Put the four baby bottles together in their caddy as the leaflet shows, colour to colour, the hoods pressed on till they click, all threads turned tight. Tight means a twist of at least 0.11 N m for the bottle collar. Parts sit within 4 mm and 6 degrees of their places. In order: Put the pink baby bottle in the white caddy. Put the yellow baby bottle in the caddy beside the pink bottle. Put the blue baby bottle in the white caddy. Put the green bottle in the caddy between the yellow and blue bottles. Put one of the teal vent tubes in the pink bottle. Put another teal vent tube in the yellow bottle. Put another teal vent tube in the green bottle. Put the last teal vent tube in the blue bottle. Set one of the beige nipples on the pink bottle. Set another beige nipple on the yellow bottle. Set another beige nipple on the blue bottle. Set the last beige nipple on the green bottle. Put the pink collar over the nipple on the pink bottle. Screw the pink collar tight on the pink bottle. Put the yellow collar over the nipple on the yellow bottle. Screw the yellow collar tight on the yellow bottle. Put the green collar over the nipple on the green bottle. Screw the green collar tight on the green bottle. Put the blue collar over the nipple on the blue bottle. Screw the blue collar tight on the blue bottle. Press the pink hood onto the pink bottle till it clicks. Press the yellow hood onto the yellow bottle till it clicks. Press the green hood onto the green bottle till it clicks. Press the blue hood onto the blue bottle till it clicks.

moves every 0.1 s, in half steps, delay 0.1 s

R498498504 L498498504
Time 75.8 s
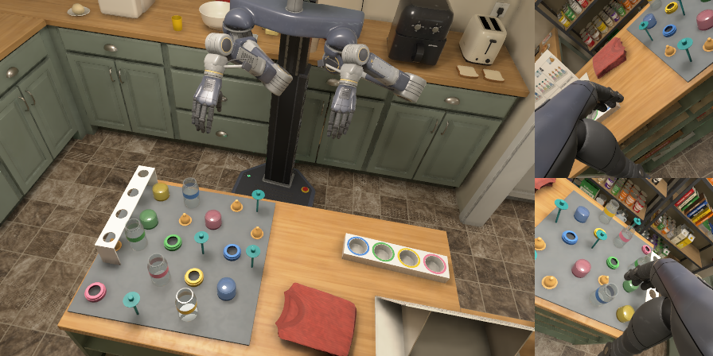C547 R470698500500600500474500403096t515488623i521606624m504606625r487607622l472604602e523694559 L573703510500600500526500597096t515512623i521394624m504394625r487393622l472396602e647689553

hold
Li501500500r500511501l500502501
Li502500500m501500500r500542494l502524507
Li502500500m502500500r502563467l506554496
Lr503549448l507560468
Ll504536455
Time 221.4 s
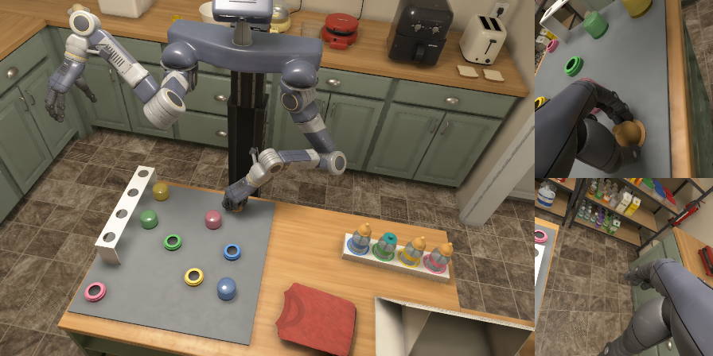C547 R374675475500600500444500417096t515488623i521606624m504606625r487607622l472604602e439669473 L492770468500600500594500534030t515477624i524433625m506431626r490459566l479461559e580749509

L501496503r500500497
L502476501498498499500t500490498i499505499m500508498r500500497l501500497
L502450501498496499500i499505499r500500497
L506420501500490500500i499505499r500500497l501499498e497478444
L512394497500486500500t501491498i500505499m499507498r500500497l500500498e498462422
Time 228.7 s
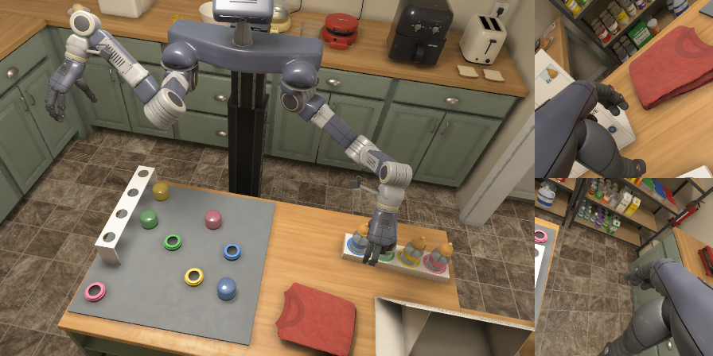C547 R374675475500600500444500417096t515488623i521606624m504606625r487607622l472604602e439669473 L590732400500600500519500598070t515496624i524411625m506411625r490460566l478460560e600719494

L396508424500480500500e456482434
L396510424498478499500e450478431
L398512425498478499500e439478431
L403522429498480499500e432482436
L409532434498482499500e427486443
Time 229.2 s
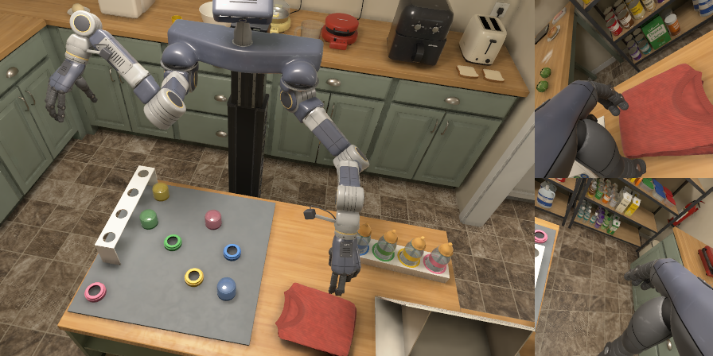C547 R374675475500600500444500417096t515488623i521606624m504606625r487607622l472604602e439669473 L562736379500600501499499600070t515496624i524411625m506411625r490460566l478460560e586715476

L425548444498484499500e432494456
L439560455497486501500
L459572470497486501500
L473578481498488499500
L489566491498492499500
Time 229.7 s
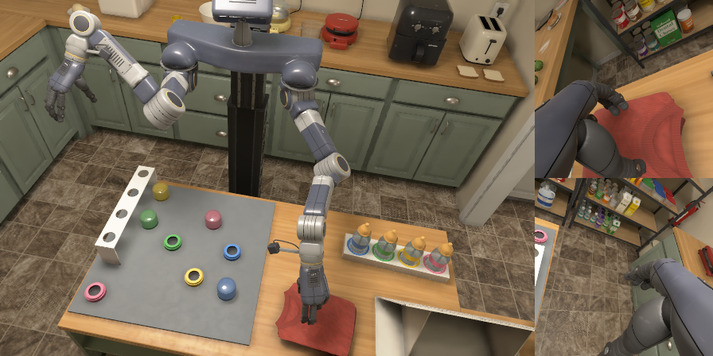C547 R374675475500600500444500417096t515488623i521606624m504606625r487607622l472604602e439669473 L544753365500600500485500599070t515496624i524411625m506411625r490460566l478460560e569714465

L496546498498494499500
L499524502
hold
hold
hold
hold
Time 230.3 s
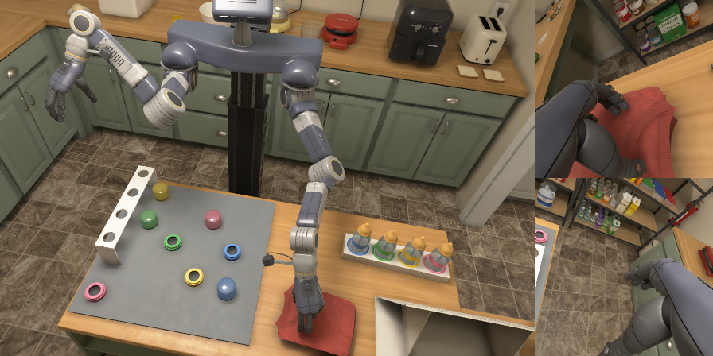C547 R374675475500600500444500417096t515488623i521606624m504606625r487607622l472604602e439669473 L543761364500600499481501598070t515496624i524411625m506411625r490460566l478460560e565718465

hold
L503498503
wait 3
B500500497
B500498489
B501497477
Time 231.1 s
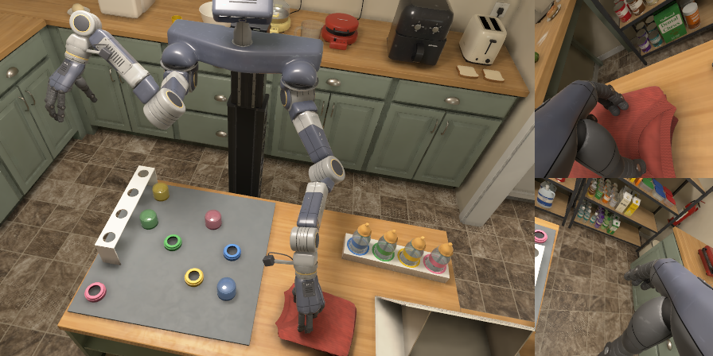C547 R374675476500600500443500418096t515488623i521606624m504606625r487607622l472604602e439669474 L543761364500600499482501598070t515496624i524411625m506411625r490460566l478460560e565718465

B502495465
B502494454
B502492445
L498496505500500500500 B502491438
B503490432
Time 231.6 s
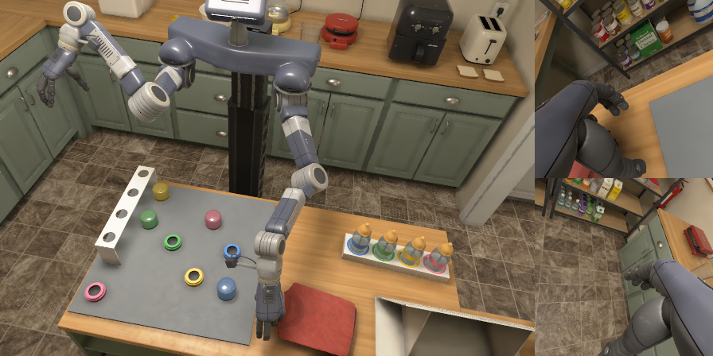C547 R360675493500600500432500427096t515488623i521606624m504606625r487607622l472604602e424669482 L511762358500600500496500600070t515496624i524411625m506411625r490460566l478460560e548718455

L500498504 B503490427
B503490424
B502490425
B502490427
B503490431
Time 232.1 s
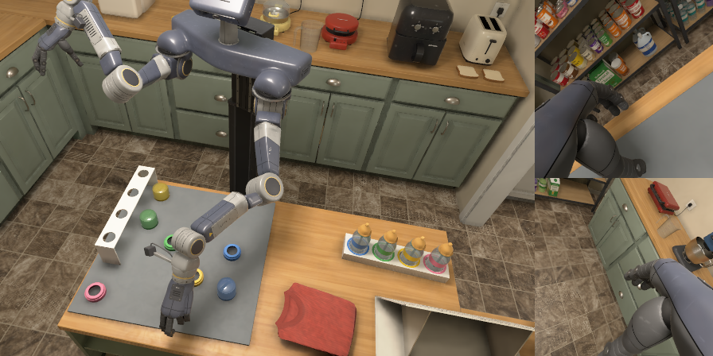C547 R342675532500600500414500448096t515488623i521606624m504606625r487607622l472604602e400669504 L450762361500600500524500597070t515496624i524411625m506411625r490460566l478460560e512718443

B503491437
B502492445
B502494453
B501495464
B501497476
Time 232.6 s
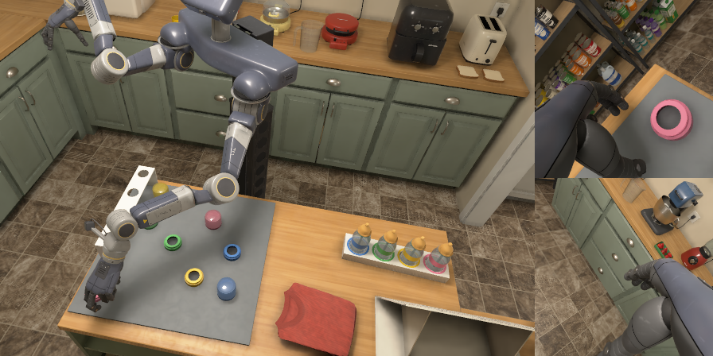C547 R335675567500600499405500469096t515488623i521606624m504606625r487607622l472604602e386669526 L401761376500600500546500589070t515496624i524411625m506411625r490460566l478460560e480718441

B501498488
hold
hold
hold
hold
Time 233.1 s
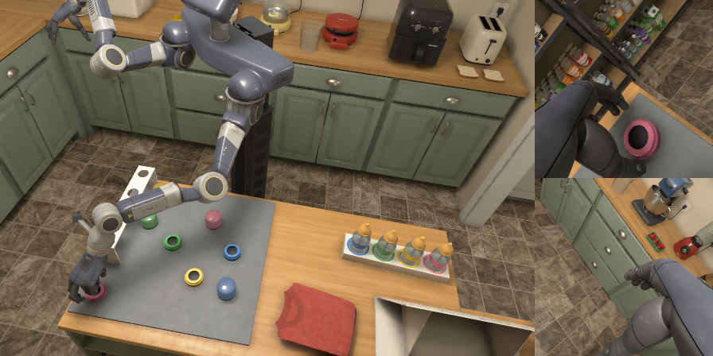C547 R335675574500600500404500474096t515488623i521606624m504606625r487607622l472604602e383669531 L392761380500600500550500587070t515496624i524411625m506411625r490460566l478460560e474718442

hold
L503520503
L504540502t500495500i500505500m500504500
L504544502m500505500
L502532501t500495500i500506500m500505500
